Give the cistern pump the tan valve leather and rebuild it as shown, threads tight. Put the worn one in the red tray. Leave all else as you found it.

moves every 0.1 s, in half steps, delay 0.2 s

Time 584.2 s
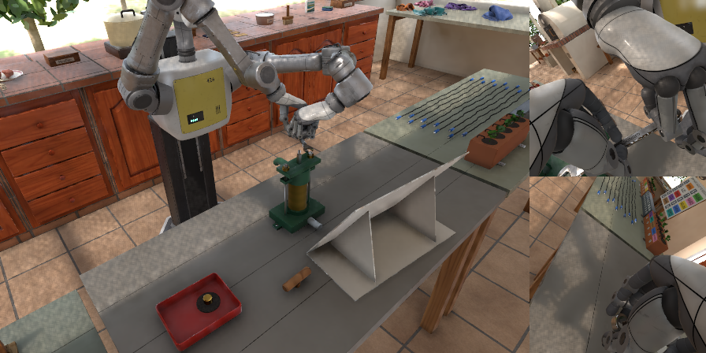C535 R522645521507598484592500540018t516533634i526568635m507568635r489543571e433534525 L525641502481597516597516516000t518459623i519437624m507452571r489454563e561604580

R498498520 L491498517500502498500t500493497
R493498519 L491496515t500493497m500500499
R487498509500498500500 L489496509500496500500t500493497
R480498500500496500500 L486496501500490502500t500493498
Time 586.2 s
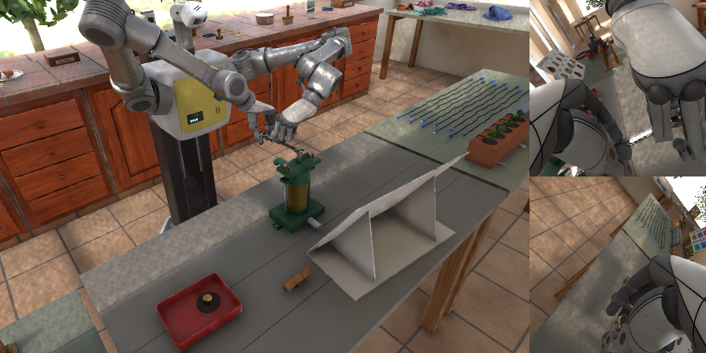C535 R496645509512598487573500569019t516533634i526568635m507568635r489543571e403546480 L509641496475597502566515574000t518459623i520437624m507451568r489453561e563592595

R477498466502472500500 L489498483498472500500t500493497
R479498467502474502500 L489498483500474498500t500493497
R484500469502476502500 L491498483500476498500t500493498
R488500471500476502500 L493498483498478498500t500493498
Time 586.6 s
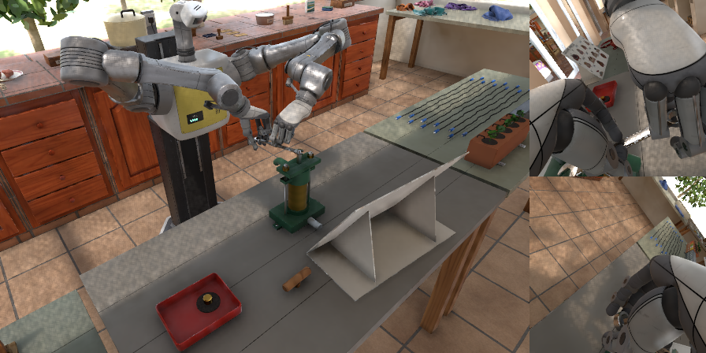C535 R490645501515598490558500582019t516533634i526568635m507568635r489543571e392565462 L507641491475597497550516585000t518459623i520437624m507451568r489453561e561586595

R492498475500480500500 L497498486498480500500t500493497
R494498478500484500500 L499498488500482500500t500493497
R497498486500488502500 L498498494500488500500t500493497
L498498498t500493497
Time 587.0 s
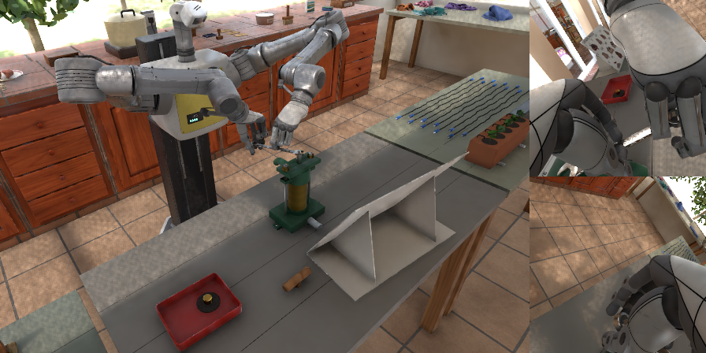C535 R488645494517598492544499590019t516533634i526568635m507568635r489543571e389574457 L506641487476597493537515592000t518459623i520437624m507451568r489453561e558578594

Lt500493497
Lt500493497
R498498502 Lt500493498
Lt500493498
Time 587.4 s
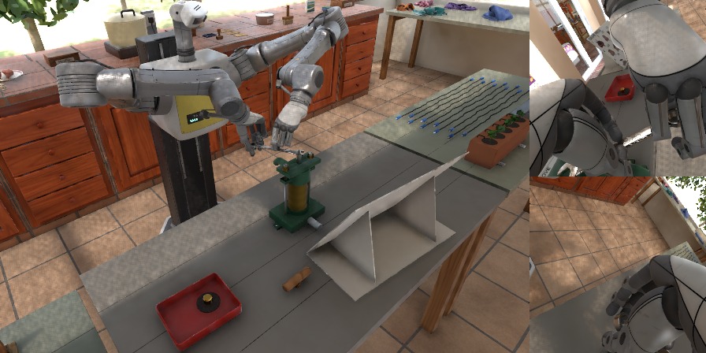C535 R488645493516598493541500591019t516533634i526568635m507568635r489543571e389576456 L506641486476597493533515593000t518459623i520437624m507451568r489453561e557576594

Lt500493497
Lt500493497
L500500504t500493497
Lt500493497
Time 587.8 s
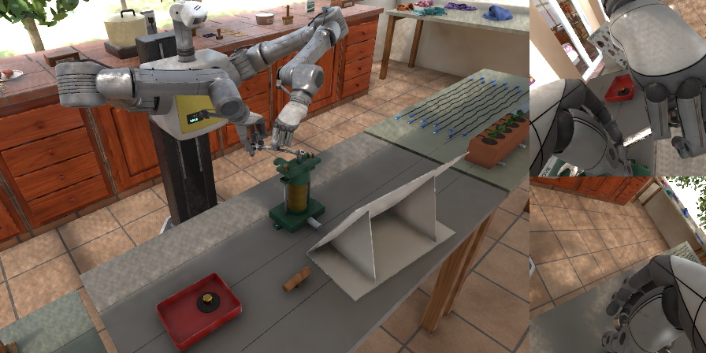C535 R488645493516599493541500591019t516533634i526568635m507568635r489543571e389576456 L506641486476597493533515593000t518459623i520437624m507451568r489453561e557576594

Lt500493497
Lt500493497
R500498502 Lt500493497
R506500500500498498500 L502496500502498498500t500493498
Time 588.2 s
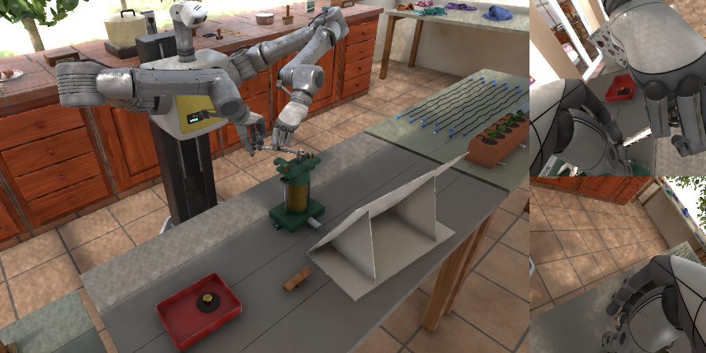C535 R488645493516599493541500591019t516533634i526568635m507568635r489543571e389576456 L506641486476597493533515593000t518459623i520437624m507451568r489453561e557576594

R510500497500496498500 L506496498506496498500t500493498
R508500497500496500500 L508496497506494498500t500493497e491490489
L508498497506496498500t500493497
R504498502 L510496499t500493497
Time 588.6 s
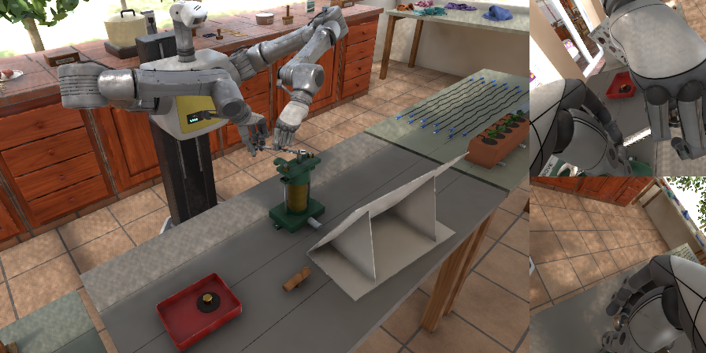C535 R489645492517598493539500592019t516533634i526568635m507568635r489543571e390577455 L507641486477597495532513594000t518459623i520437624m507451568r489453561e556576593

R506498502 L510496501t500493497
R508498501 L508500503t500493497
L504504502500498500500t500493497
R502498502 L500502500500496500500t500493497
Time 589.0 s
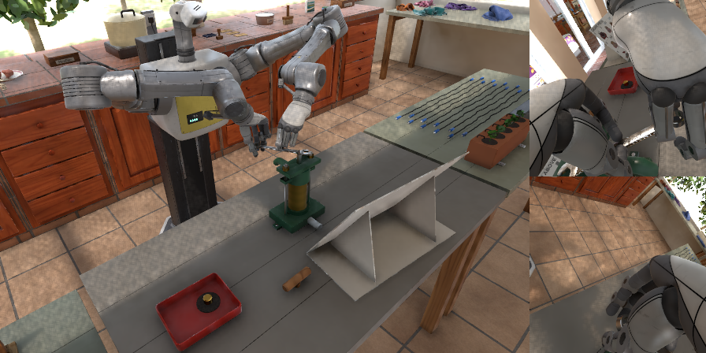C535 R490645492516598494539500592019t516533634i526568635m507568635r489543571e392578455 L509641485478598496531510595000t518459623i520437624m507451568r489453561e556575593

R502498502 L500500498t500493498
R502498502e508496503 L502498504500502498500
L505498508500508498500
R502498502 L502498506500504500500t500493497
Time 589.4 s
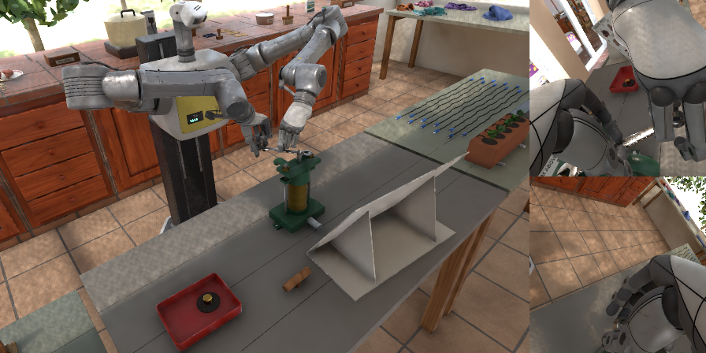C535 R491645492516598494539500592019t516533635i526568635m507568635r489543571e393578455 L510642485478598496529510595000t518460623i520437624m507451568r489453561e556575593

L500498500500498500500t500493497
hold
L498498500500498500500
hold
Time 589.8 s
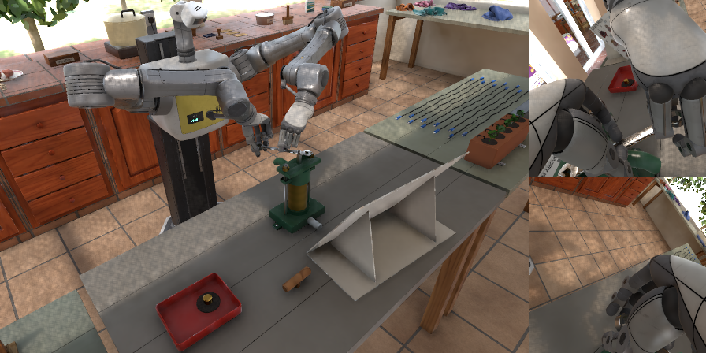C535 R492645492516598494539500592019t516533634i526568635m507568635r489543571e393577456 L511642486479598496531510595000t518460623i520437624m507451568r489453561e556576593

hold
hold
hold
R500500502
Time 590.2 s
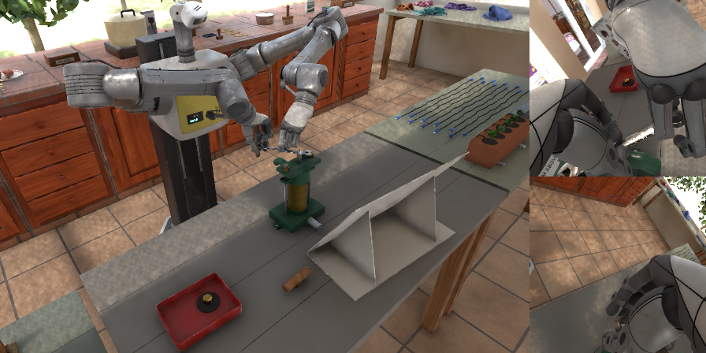C535 R492645492516598493539500592019t516533634i526568635m507568635r489543571e393577456 L511642485479598496530510595000t518460623i520437624m507451568r489453561e556576593

hold
hold
R500498502
Rt500502500
Rt501505500i500496500m500496500
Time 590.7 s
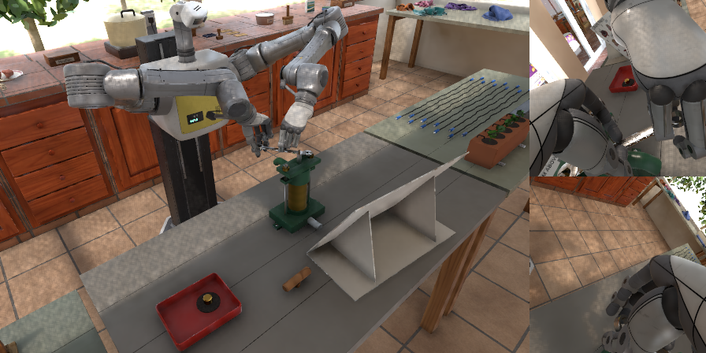C535 R492645492516598493539500592019t516533634i526568635m507568635r489543571e393577456 L511642485479598496530510595000t518460623i520437624m507451568r489453561e556576593

Rt501505500
Rt501505500i500496500m500495500
Rt500502499i500501500m501500500
Rt500505498i500499499m500499499r500500499
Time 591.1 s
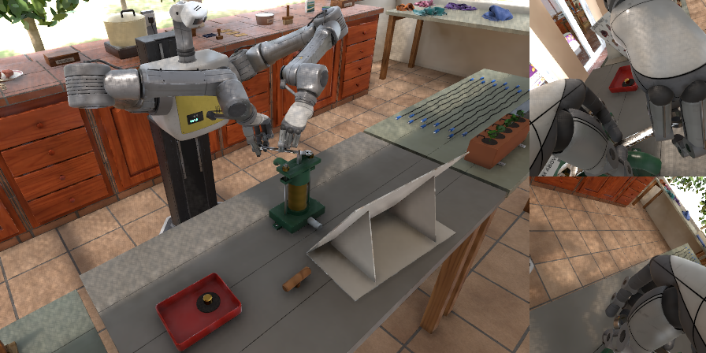C535 R492645492516598493539500592013t516536635i526565635m507565635r489543571e394577456 L511642485479598496530510595000t518460623i520437624m507451568r489453561e556576593

Rt501510496i499497498m500497498r500500497
Rt501513495i499494498m499495497
Rt501512496m500496498r500500497
Rt500508498r500500497 Lt501491497i500506497
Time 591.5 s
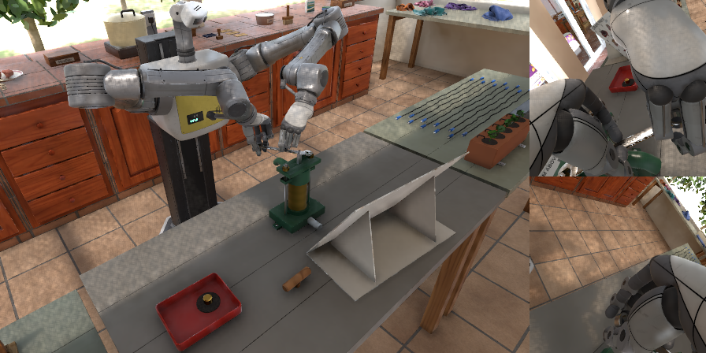C535 R492645492516598493539500592007t517540633i525563634m507562634r489543570e394577456 L511642486479598496530510595000t518460623i520438623m507451568r489453561e556576593

Rt500506498r500500497
Rt500506498r500500497
Rt500506498i500499500m500499500r500501497
Rt500506498r500501497
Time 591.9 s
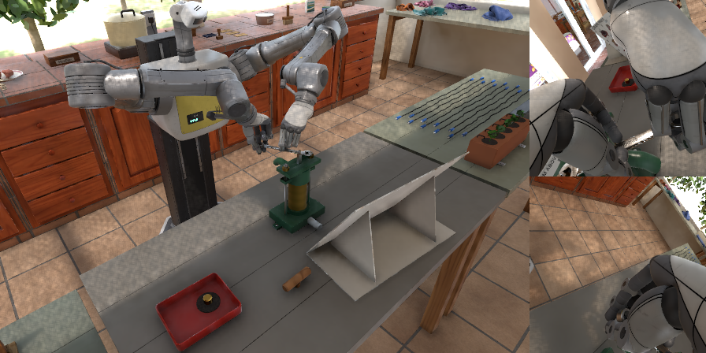C535 R492645492516598494539500592000t518546632i525559633m507559632r489543566e394577456 L511641486479598496530510595000t518462623i519439623m507451568r489453561e556576593

Rt500506498r500501497
Rt500506498i500498500r500501498
Rt500506498
Rt500507498m500499500r500502499
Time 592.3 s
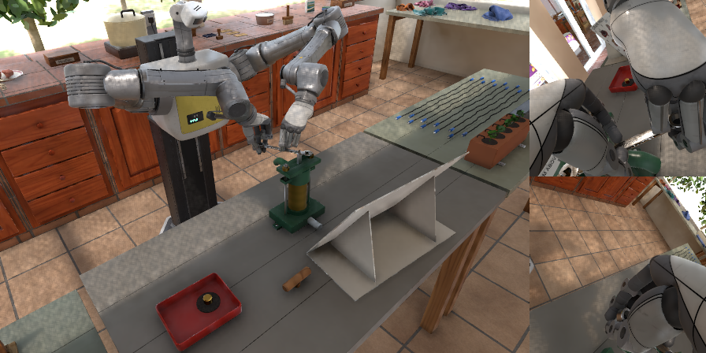C535 R492645492516598494539500592000t518546632i525559633m507558632r489544562e394577456 L511641486479598497530510595000t518462623i519439623m507451568r489453561e556576593

Rt500507498
Rt500507498i499498499
Rt500507497m500498500
Rt500506498m500499500 Lt501492497i501504498
Rt500505498i500499500 Lt500497499i500502499
Rt500505499 Lt500501500i500499500
Rt500505499
Rt500504499 Lt500501500i500498500
Rt500502499i500499500m500500501 Li500498500
Rt499500500m500501501 Lt500502500i500497500
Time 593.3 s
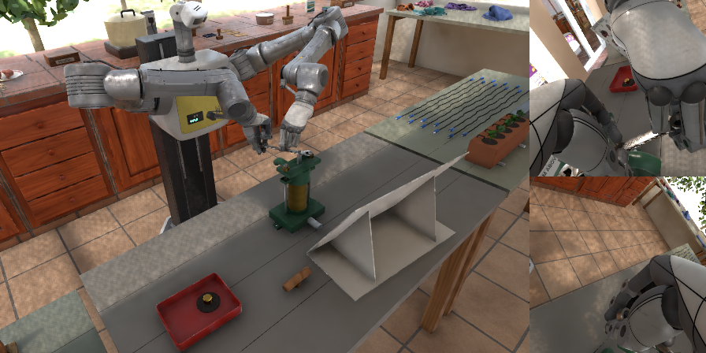C535 R492645492516598494539500592000t518546632i525559634m507558633r489546560e394577456 L511641486479598496530510595003t517464623i519438623m507451568r489453561e556576593

Rt499499500i500501500r500499501 Lt499505499i499495500m500501502r500501502
Rt499499501m500501501r500499503 Lm500501506r500501505
Rt499498501r500499504 Li499497500m500502508r500501506
Rt499497501i500501501m500501501r500499504 Lt500500499i500498501m500501508r500501506
